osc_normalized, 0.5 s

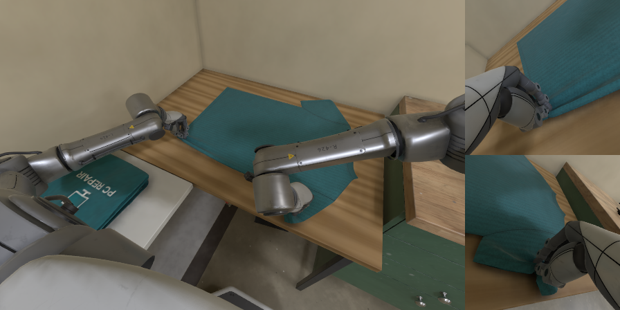R 452 7 30, 3 0 -100, 85 -53 2, 0, tips 19 51 131, 26 61 136, 7 60 135, -11 55 132. L 571 487 21, 1 0 -100, -100 3 -1, 0, tips 20 -56 128, 26 -61 135, 6 -60 135, -11 -56 131. Base. Head 26 49. Camera 125 37 594, 59 28 -75, 43 -90 0

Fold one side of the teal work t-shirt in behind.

[0.101, -0.007, 0.281, 0.000, 0.062, 0.110, 1.00, 0.000, 0.007, -0.001, 0.000, 0.000, 0.000, 0.000, 0.000, 0.000, 0.000, -0.006, 0.000, 0.041, -0.001, 0.122, 0.002, 0.128, 0.001, 1.00, 0.000, 0.000, 0.000, -0.001, 0.007, -0.004, 0.000, 0.006, -0.002, 0.000, 0.007, 0.000, 0.000, 0.000, 0.000, 0.000, 0.000]
